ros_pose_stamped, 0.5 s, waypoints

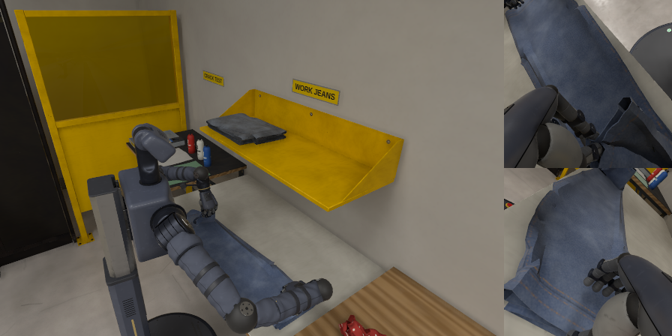R 446 -383 798, -2 9 -100, -12 99 9, 60, tips 15 9 125, 21 84 125, 4 84 125, -13 85 121, -27 87 109. L 312 213 886, -4 30 -95, -12 94 30, 0, tips 15 -32 123, 20 -46 124, 7 -46 125, -13 -47 122, -28 -49 109. Base. Camera -91 -1075 1832, 41 79 -45, 89 -46 1
right_pose: {position: {x: 0.4465, y: -0.3828, z: 0.7982}, orientation: {x: 0.061, y: -0.997, z: -0.044, w: 0.006}}
right_gripper: {position: 0.0601}
right_thumb: {thumb_x: 0.0153, thumb_y: 0.0092, thumb_z: 0.1246}
right_index: {index_x: 0.0212, index_y: 0.0842, index_z: 0.1254}
right_middle: {middle_x: 0.0042, middle_y: 0.0844, middle_z: 0.1254}
right_ring: {ring_x: -0.0126, ring_y: 0.0845, ring_z: 0.1214}
right_little: {little_x: -0.0273, little_y: 0.0873, little_z: 0.1093}
left_pose: {position: {x: 0.3118, y: 0.2134, z: 0.8860}, orientation: {x: 0.064, y: -0.986, z: -0.153, w: 0.012}}
left_gripper: {position: 0.0000}
left_thumb: {thumb_x: 0.0151, thumb_y: -0.0322, thumb_z: 0.1231}
left_index: {index_x: 0.0204, index_y: -0.0463, index_z: 0.1243}
left_middle: {middle_x: 0.0066, middle_y: -0.0461, middle_z: 0.1250}
left_ring: {ring_x: -0.0127, ring_y: -0.0467, ring_z: 0.1216}
left_little: {little_x: -0.0276, little_y: -0.0490, little_z: 0.1092}
base: {forward: 0.0000, left: 0.0000, turn_left: 0.000}

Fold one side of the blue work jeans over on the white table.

right_pose: {position: {x: 0.4463, y: -0.3825, z: 0.7986}, orientation: {x: 0.061, y: -0.997, z: -0.045, w: 0.006}}
right_thumb: {thumb_x: 0.0153, thumb_y: 0.0090, thumb_z: 0.1246}
right_index: {index_x: 0.0212, index_y: 0.0840, index_z: 0.1260}
right_middle: {middle_x: 0.0042, middle_y: 0.0846, middle_z: 0.1255}
right_ring: {ring_x: -0.0126, ring_y: 0.0847, ring_z: 0.1214}
right_little: {little_x: -0.0272, little_y: 0.0872, little_z: 0.1093}
left_pose: {position: {x: 0.3173, y: 0.1684, z: 0.8424}, orientation: {x: 0.061, y: -0.981, z: -0.186, w: 0.010}}
left_thumb: {thumb_x: 0.0178, thumb_y: -0.0580, thumb_z: 0.1128}
left_index: {index_x: 0.0191, index_y: -0.0312, index_z: 0.1171}
left_middle: {middle_x: 0.0049, middle_y: -0.0386, middle_z: 0.1208}
left_ring: {ring_x: -0.0126, ring_y: -0.0464, ring_z: 0.1219}
left_little: {little_x: -0.0275, little_y: -0.0490, little_z: 0.1092}
